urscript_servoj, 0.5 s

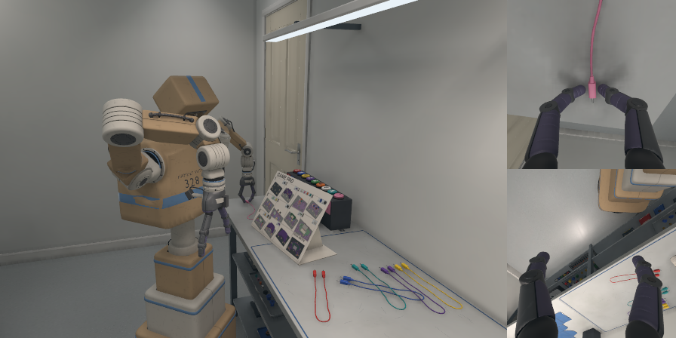R joints 145 42 -130 118 -72 33 68, 338 -319 270, 0 0 -100, 0 100 0, 126, tips 0 -74 146, 0 74 147. L joints 71 121 -117 94 -45 7 115, -3 658 16, 0 0 -100, -61 -80 0, 18, tips 0 18 146, 0 -17 147. Torso joints 512. Base. Camera 777 -1081 699, -38 89 -25, 92 39 0
servoj([2.5259, 0.7255, -2.2750, 2.0555, -1.2554, 0.5772, 1.1784]) # right
rq_move(0) # right
set_thumb([0.000, -0.074, 0.146]) # right
set_index([0.000, 0.074, 0.147]) # right
servoj([1.2472, 2.1198, -2.0467, 1.6351, -0.7923, 0.1254, 2.0138]) # left
rq_move(218) # left
set_thumb([0.000, 0.018, 0.146]) # left
set_index([0.000, -0.017, 0.147]) # left
set_torso([0.512])
set_base([0.000, 0.000, 0.0000])

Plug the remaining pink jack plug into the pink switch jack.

servoj([2.5260, 0.7237, -2.2737, 2.0558, -1.2554, 0.5779, 1.1805]) # right
servoj([1.2532, 2.1143, -2.0602, 1.6291, -0.7843, 0.1249, 2.0137]) # left
rq_move(239) # left
set_thumb([0.000, 0.013, 0.146]) # left
set_index([0.000, -0.012, 0.147]) # left
set_base([0.000, 0.000, -0.0002])
